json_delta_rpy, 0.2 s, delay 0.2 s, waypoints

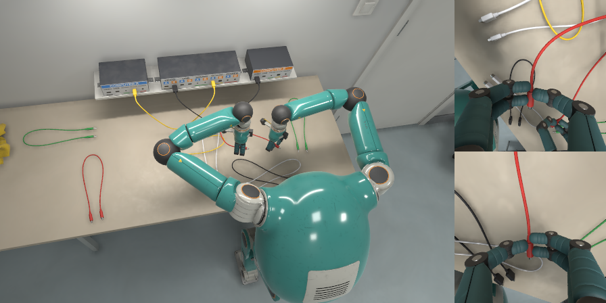R 385 9 59, -4 -11 -99, 67 -74 6, 3, tips 0 -11 130, 12 7 131, -12 10 131. L 365 170 112, -12 -8 -99, 92 -38 -8, 2, tips 0 11 130, 12 -7 131, -12 -9 131. Base. Camera -224 472 1347, 42 -18 -89, -20 -97 10

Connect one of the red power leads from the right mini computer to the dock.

{"right": {"position": {"x": 7.8, "y": -3.3, "z": 29.1}, "rotation": {"roll": 2.3, "pitch": -4.1, "yaw": -28.6}, "grip": 0.00, "thumb": {"thumb_x": 0.0, "thumb_y": 23.1, "thumb_z": -20.5}, "index": {"index_x": 0.0, "index_y": -19.7, "index_z": -14.7}, "middle": {"middle_x": 0.0, "middle_y": -22.3, "middle_z": -15.5}}, "left": {"position": {"x": 12.1, "y": -1.8, "z": 24.5}, "rotation": {"roll": 2.5, "pitch": 0.1, "yaw": 17.0}, "grip": 0.00, "thumb": {"thumb_x": 0.0, "thumb_y": -24.6, "thumb_z": -21.4}, "index": {"index_x": 0.0, "index_y": 19.4, "index_z": -14.8}, "middle": {"middle_x": 0.0, "middle_y": 22.7, "middle_z": -15.6}}, "base": {"forward": 0.1, "left": -0.4, "turn_left": 0.0}}
